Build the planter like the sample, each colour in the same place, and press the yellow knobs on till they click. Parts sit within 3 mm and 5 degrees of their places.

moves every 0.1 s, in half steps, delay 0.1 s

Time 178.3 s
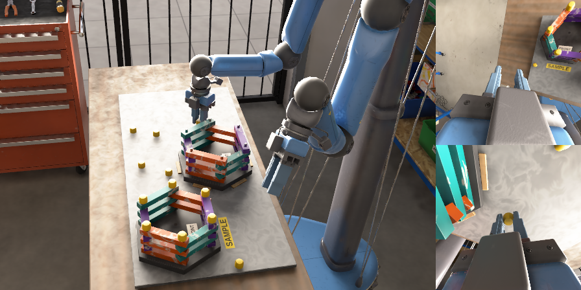C538 R494767623499600500418499557022e568716650 L534700461466584457482539590032e586712526

R515412462
R522424447497500504500
R528438436494500509500
R528462436495500507500
R525486443
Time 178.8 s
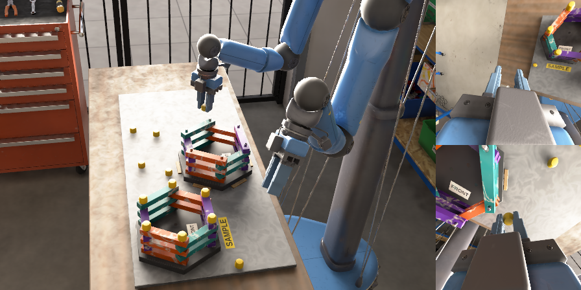C538 R499746609495600498418497557022e568716647 L534700461466584457482539590032e586712526

R515506462501500496500
R507516483503500492500
R503512494
hold
R500500500
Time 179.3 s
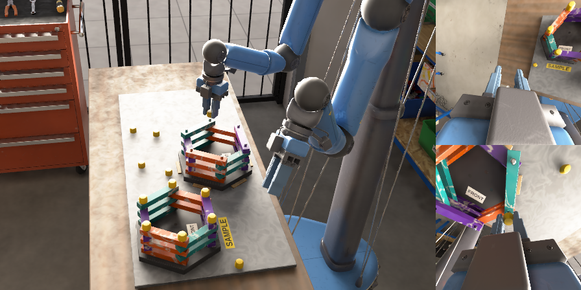C538 R502748602498600499418499557022e567715644 L534700461466584457482539590032e586712526

hold
R502500500
R500504500500500498500
R498510502
R498512502500500498500
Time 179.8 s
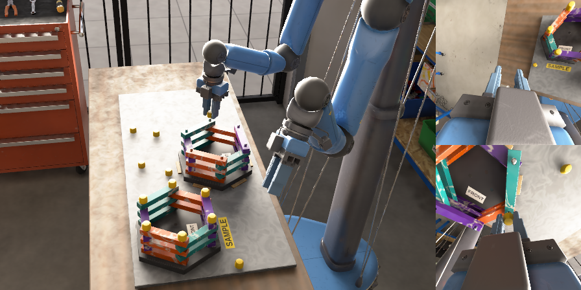C538 R503748602499600499418499557022e567715644 L534700461466584457482539590032e586712526

R500510500502500498500
R500508500502500498500
R502510500
hold
L498500500
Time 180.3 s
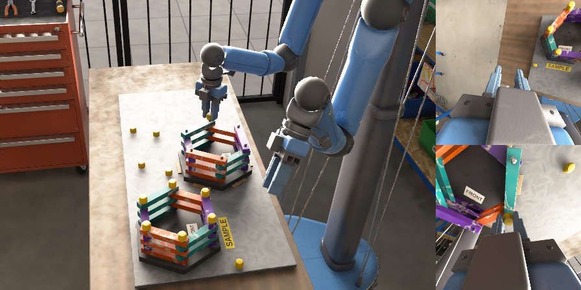C538 R503751602500600501418500557022e567715644 L534699461466584457482539590032e586712526

hold
hold
R500508500
R500516500
R500518500
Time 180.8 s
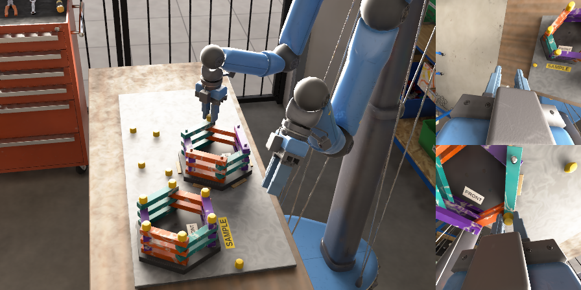C538 R502752602500600500418500557022e567715644 L534699461466584457482539590032e585712525

R500524498
R500526500
R500524500
R500514500
R500504500
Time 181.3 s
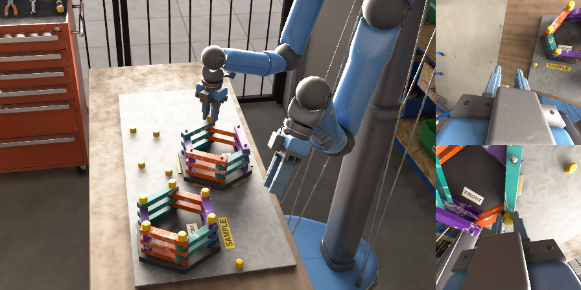C538 R502753602499600500418499557022e567715644 L534699461466584457482539590032e586712526

R500498498
R500494498
hold
hold
hold
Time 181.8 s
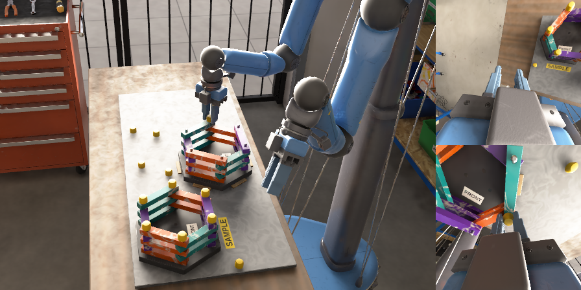C538 R502753602500600501418499557022e567715644 L534699461466584457482539590032e585712525

hold
R500496498
R500498498498500500513
hold
hold
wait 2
